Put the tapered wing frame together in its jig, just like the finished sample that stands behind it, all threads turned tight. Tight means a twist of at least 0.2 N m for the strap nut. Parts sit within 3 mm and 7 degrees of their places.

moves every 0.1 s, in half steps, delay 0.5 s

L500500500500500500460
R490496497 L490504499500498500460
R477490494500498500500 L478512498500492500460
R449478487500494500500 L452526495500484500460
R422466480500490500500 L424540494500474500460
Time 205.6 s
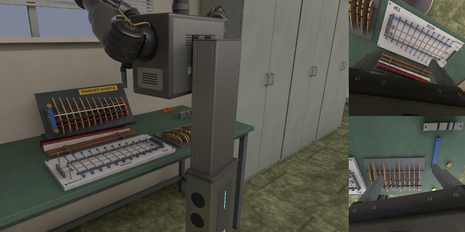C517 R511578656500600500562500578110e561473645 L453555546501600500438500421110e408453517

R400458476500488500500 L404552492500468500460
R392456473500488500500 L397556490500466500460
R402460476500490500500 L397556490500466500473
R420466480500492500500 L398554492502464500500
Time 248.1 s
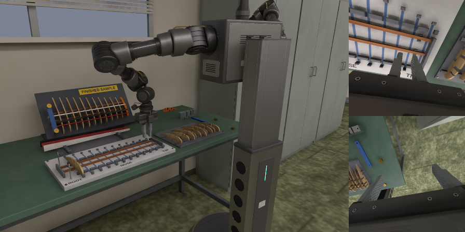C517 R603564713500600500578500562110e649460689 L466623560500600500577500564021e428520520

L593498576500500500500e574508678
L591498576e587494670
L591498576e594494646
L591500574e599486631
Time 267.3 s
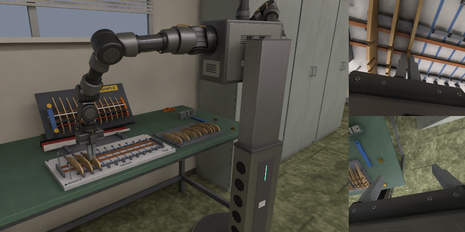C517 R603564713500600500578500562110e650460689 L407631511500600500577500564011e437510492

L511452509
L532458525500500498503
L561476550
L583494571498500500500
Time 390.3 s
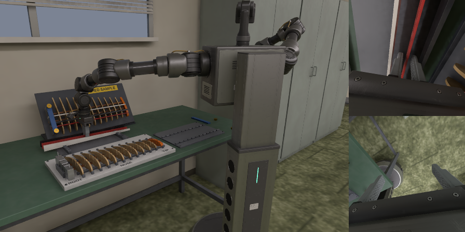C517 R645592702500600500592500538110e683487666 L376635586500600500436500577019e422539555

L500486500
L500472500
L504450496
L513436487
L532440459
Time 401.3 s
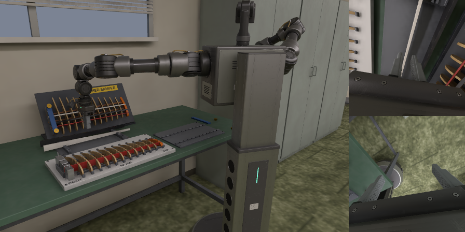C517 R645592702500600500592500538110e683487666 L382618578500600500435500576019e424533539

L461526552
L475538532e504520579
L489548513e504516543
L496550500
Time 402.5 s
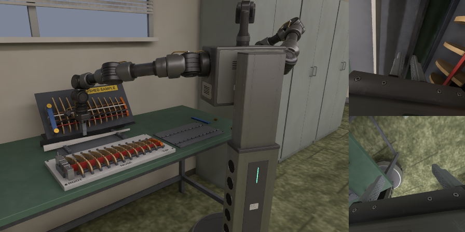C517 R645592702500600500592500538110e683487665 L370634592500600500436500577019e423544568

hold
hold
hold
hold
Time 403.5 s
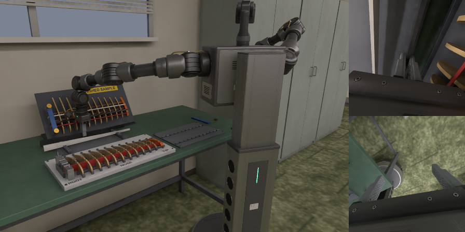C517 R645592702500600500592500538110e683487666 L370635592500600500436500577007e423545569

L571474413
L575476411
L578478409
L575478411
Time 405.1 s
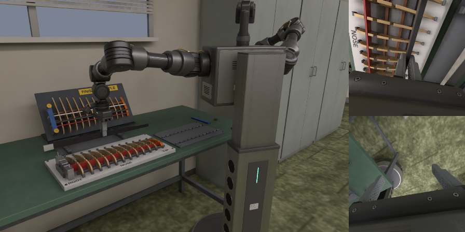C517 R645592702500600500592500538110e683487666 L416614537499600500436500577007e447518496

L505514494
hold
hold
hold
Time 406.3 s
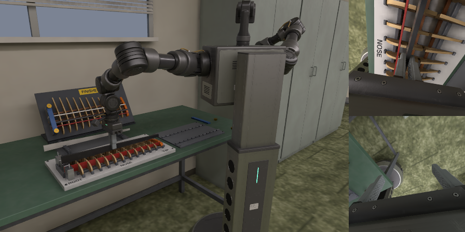C517 R645592702500600500592500538110e683487666 L429623522500600500436500577007e460519483

L500518500
L500516500
hold
L502502500
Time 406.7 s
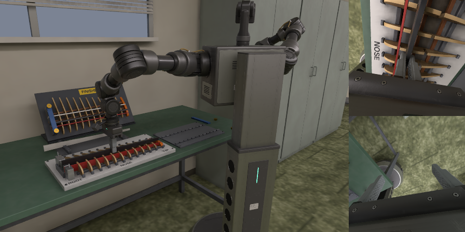C517 R645592702500600500592500538110e683487666 L429628522500600500436500577007e459522483

hold
hold
hold
L500500500500500500510
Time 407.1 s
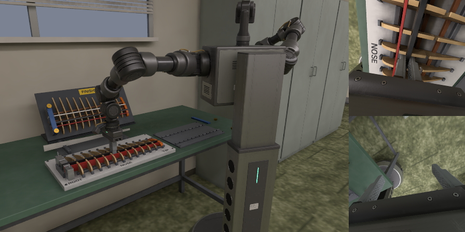C517 R645592702500600500592500538110e683487666 L429632522500600500436500577007e458524484

L500500500500500500508
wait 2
L500494500
L500480500e504494498
L500464500e508484497
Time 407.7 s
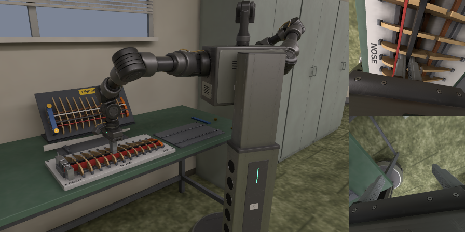C517 R645592702500600500592500538110e683487666 L429632522500600500436500577007e458525484

L500450500e515472491
L502450500e513470495
L500460500e508474499
L500476500e504486500
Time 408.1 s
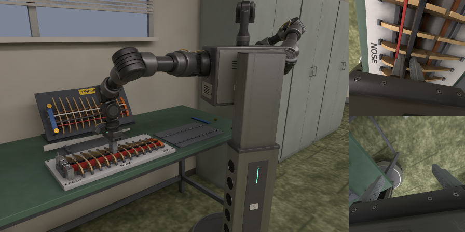C517 R645592702500600500592500538110e683487666 L429631522500600500436500577015e458524484

hold
hold
hold
hold
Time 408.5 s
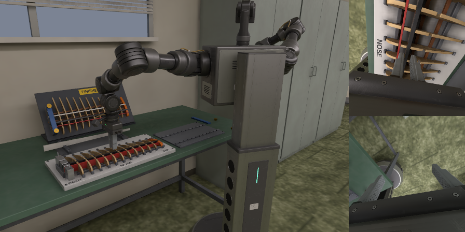C517 R645592702500600500592500538110e683487666 L429622522500600500436500577015e460520483

L500498500 B500500499
B500500489
B500500472
R502500498 L500500504 B500500459
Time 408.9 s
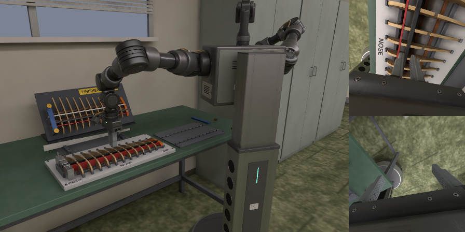C517 R645592702500600500592500538110e683487666 L429620522500600500436500577015e461518482

B500500457
R504502500 B500500468
L500500498 B500500485
R496498500 L498502496
L498502496
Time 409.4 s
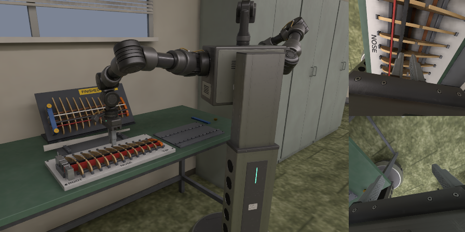C517 R652592699500600500594500534110e686487662 L427620530500600500440500580015e459518487

hold
hold
hold
hold
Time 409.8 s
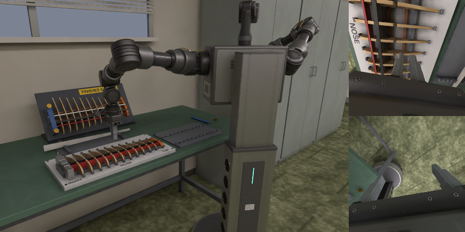C517 R664592693500600500597500526110e696487652 L426620543500600500446500584015e452518499

hold
L498500502500500500504
L489502509
L478502518500498500500
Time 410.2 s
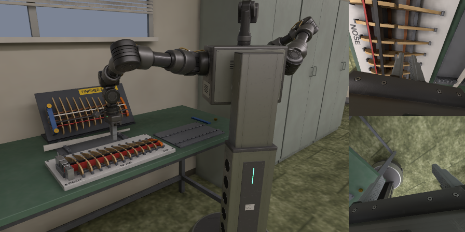C517 R663592693500600500596500526110e695487652 L425620542500600500446500584015e453518499

L456504536500496500500
L436506552500494500500
L423510563500492500500
L417510566500492500500
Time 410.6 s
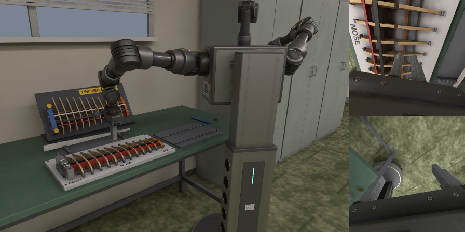C517 R663592693500600500596500526110e695487652 L425620542500600500446500584019e453518499

L419508566500492500500e446526573
L421508566500492500500
L421508566500492502500
L423508563500494502500
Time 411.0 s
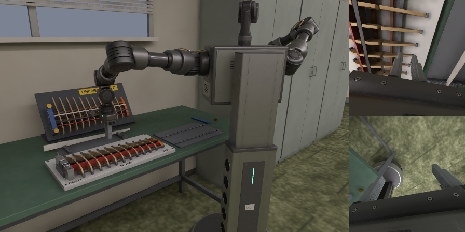C517 R663592693500600500596500526110e695487652 L416621550500600500444500583019e446519505

L434508554500494502500
L445506543
L465502529500496500500
L478500516
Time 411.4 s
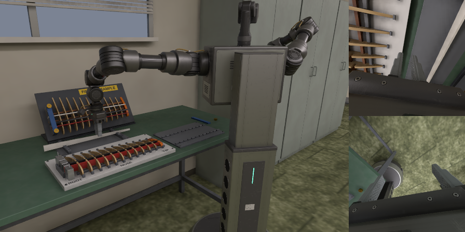C517 R663592693500600500596500526110e695487652 L399623563501600501439500579019e435524520

L489500507
hold
hold
hold
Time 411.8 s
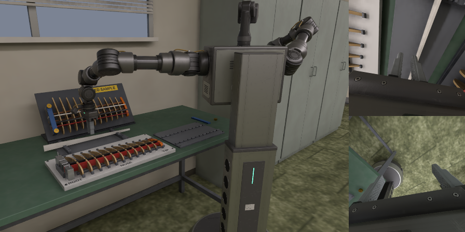C517 R663592693500600500596500526110e695487652 L387624573500600500436500577019e428527535

L493500509
L486504519
L484520522500502500500
L486536519
L491544509
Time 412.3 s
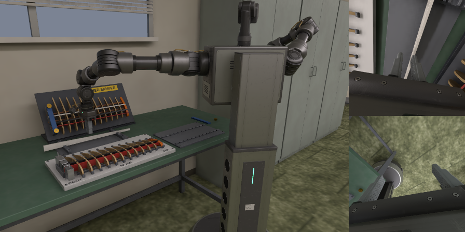C517 R663592693500600500596500526110e695487652 L385624575500600500435500576019e426528539

L496542502
L500534498500500502500
L500522498
L502512500
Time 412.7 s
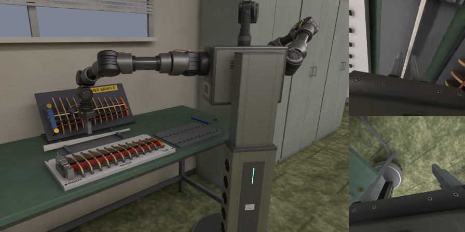C517 R663592693500600500596500526110e695487652 L382627578500600501436500577019e425529543

hold
hold
L500498500500500500481
hold
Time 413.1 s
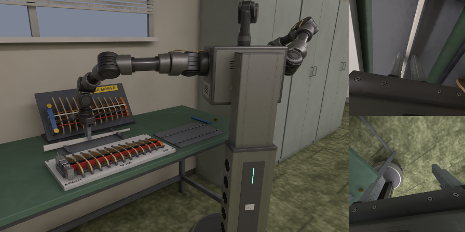C517 R663592693500600500596500526110e695487652 L381634579500600500436500577019e424532548

hold
L500500500
hold
hold
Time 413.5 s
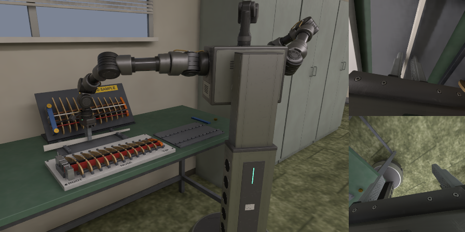C517 R663592693500600500596500526110e695487652 L382635579500600500436500577019e424532548

L500488500
L502474498
L514462483
L528458465
L548458443e527478414
L562462426
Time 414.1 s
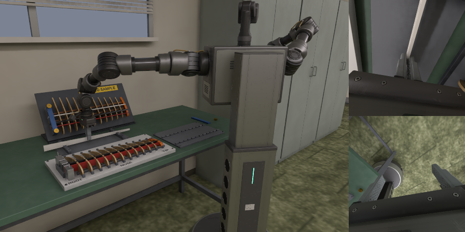C517 R663592693500600500596500526110e695487652 L382635579500600500436500577005e424532548

L569464417
L571464415
L571464417e556468405
L571464417e562472408
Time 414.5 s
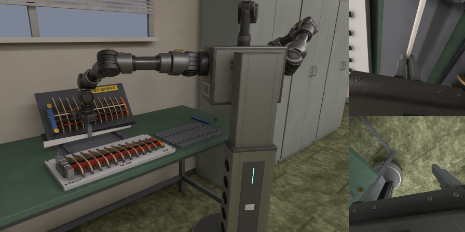C517 R663592693500600500596500526110e695487652 L385628575499600500436500577005e426529542

L571468417
L571474413
L571482413
L569494419
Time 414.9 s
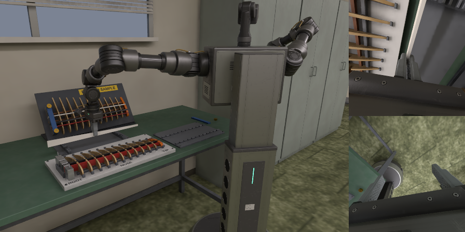C517 R663592693500600500596500526110e695488652 L399621558499600500436499577005e434523522

L552516439e553504451
L534536459e531522469
L516538482e512526485
L505528492
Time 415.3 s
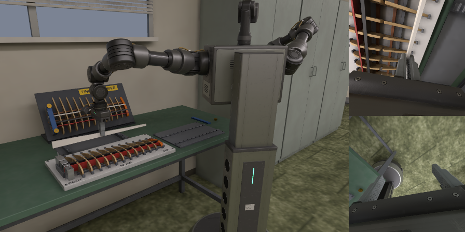C517 R663592693500600500596500526110e695487652 L412615542499600500436499577005e447517504

L500514500
hold
hold
hold
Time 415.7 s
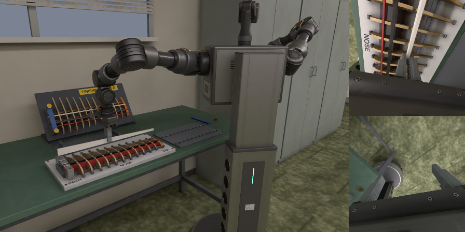C517 R663592693500600500596500526110e695487652 L422619530500600501436499577005e458517494

hold
L500508500
L500516500
L500522500
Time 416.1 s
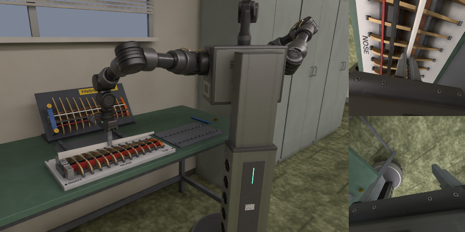C517 R663592693500600500596500526110e695487652 L422622530500600500436500577005e458519493

L500522500
L500522500
L500522500
L500524500
L500524500
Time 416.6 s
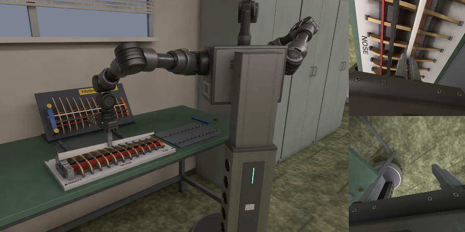C517 R663592693500600500596500526110e695487652 L422624530500600500436500577005e458520493

L500520500
L500516500
L500510500
hold
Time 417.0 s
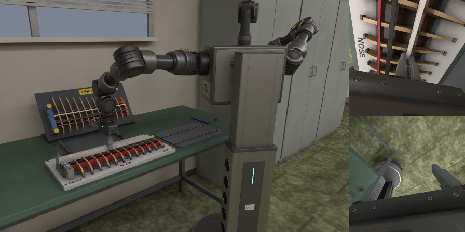C517 R663592693500600500596500526110e695487652 L422628530500600500436500577005e457523494

hold
hold
L500502500498502500510
L500502500498502500508
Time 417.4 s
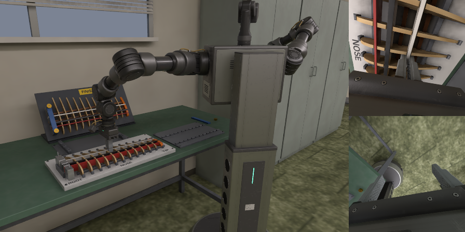C517 R663592693500600500596500526110e695487652 L422632530500600500436500577005e456526494

hold
L500500500500500500500
L500492500
L500480500
L502460502
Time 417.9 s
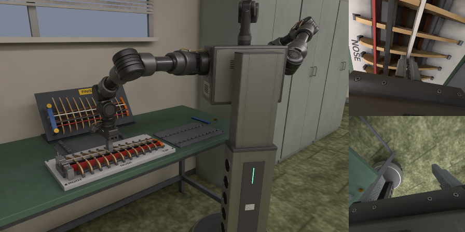C517 R663592693500600500596500526110e695487652 L422633530500600500436500577009e456526495

L503440506e513464493
L509442529500506500533
L517466570500516500500
L526492603500524500500
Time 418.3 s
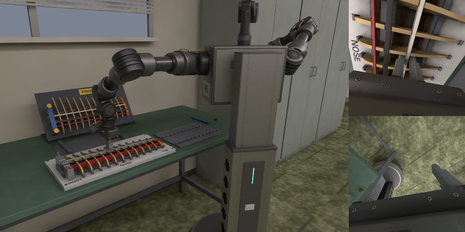C517 R663592693500600500596500526110e695487652 L422633530500600500436500577013e455526495

L528506615500526500500e440514556
L532508616500526498500e437520564
L537506612500526498500e437522570
L541504611500526500500e435522582
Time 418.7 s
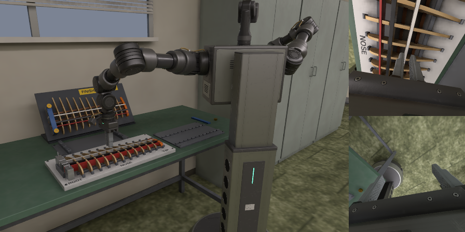C517 R663592693500600500596500526110e695487652 L423623532500600500437500578013e457520494

L543504611502526500500e439522588
L545506611500526500500e437524602
L547506609500526500500e443524609
L550506606500526500500e450528618
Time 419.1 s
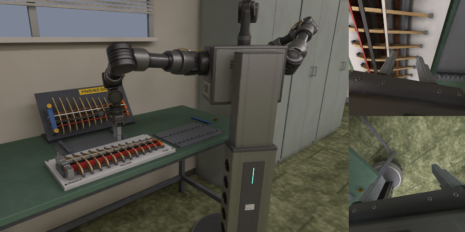C517 R663592693500600500596500526110e695487652 L428622553500600500451500587046e446521505

L556508604500528498500
L558506602500528500500
L562506601500528500500
L564506601502528500500
